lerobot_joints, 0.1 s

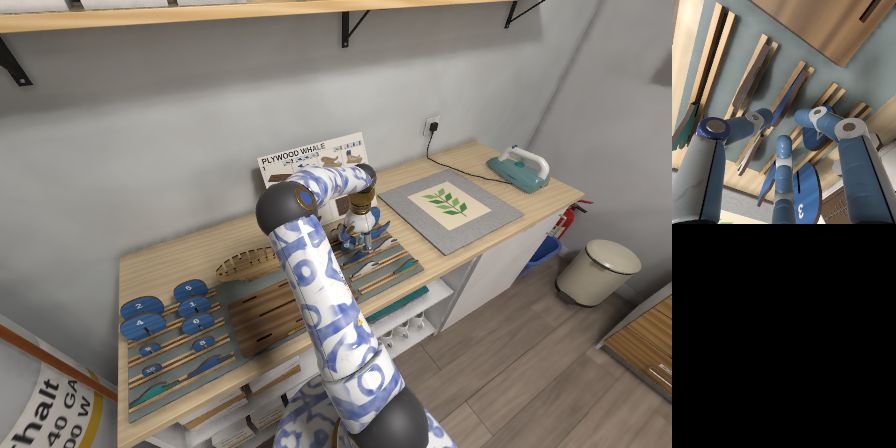R joints -9 53 -60 91 48 66 -64, 500 -248 85, -2 0 -100, 100 2 -2, 26, tips 0 -21 147, 18 10 146, -18 11 146. Torso joints 520. Base. Camera 13 110 731, 64 -36 -68, -50 -87 0
{"j1.pos": -8.7, "j2.pos": 52.9, "j3.pos": -59.7, "j4.pos": 91.2, "j5.pos": 47.9, "j6.pos": 65.9, "j7.pos": -63.8, "grip.pos": 18, "thumb_x.pos": 0.0, "thumb_y.pos": -21.4, "thumb_z.pos": 146.8, "index_x.pos": 18.0, "index_y.pos": 10.5, "index_z.pos": 146.3, "middle_x.pos": -18.0, "middle_y.pos": 10.6, "middle_z.pos": 146.4, "t1.pos": 520.3, "forward.pos": 0.0, "left.pos": 0.0, "turn_left.pos": 0.0}

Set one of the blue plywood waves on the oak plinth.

{"j1.pos": -8.5, "j2.pos": 53.4, "j3.pos": -59.5, "j4.pos": 91.5, "j5.pos": 49.3, "j6.pos": 65.0, "j7.pos": -63.4, "grip.pos": 19, "thumb_x.pos": 0.0, "thumb_y.pos": -21.6, "thumb_z.pos": 146.9, "index_x.pos": 18.2, "index_y.pos": 10.6, "index_z.pos": 146.4, "middle_x.pos": -18.2, "middle_y.pos": 10.6, "middle_z.pos": 146.5, "t1.pos": 520.4, "forward.pos": -0.1, "left.pos": 0.0, "turn_left.pos": 0.0}
